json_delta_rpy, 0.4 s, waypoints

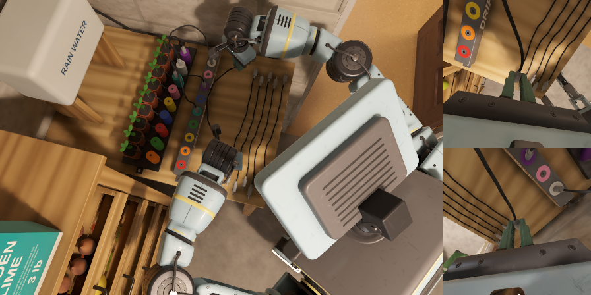R 677 -199 120, 0 0 -100, 99 -15 0, 12. L 483 86 117, 8 -9 -99, -76 -65 -1, 12. Base. Camera 320 202 1030, 22 -16 -96, -73 -68 -5

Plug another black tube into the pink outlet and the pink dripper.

{"right": {"position": {"x": 20.5, "y": 20.7, "z": 38.5}, "rotation": {"roll": 22.8, "pitch": -3.3, "yaw": -25.9}, "grip": 0.00}, "left": {"position": {"x": 44.4, "y": -52.4, "z": 45.7}, "rotation": {"roll": -20.6, "pitch": -16.6, "yaw": 11.1}, "grip": 0.00}}
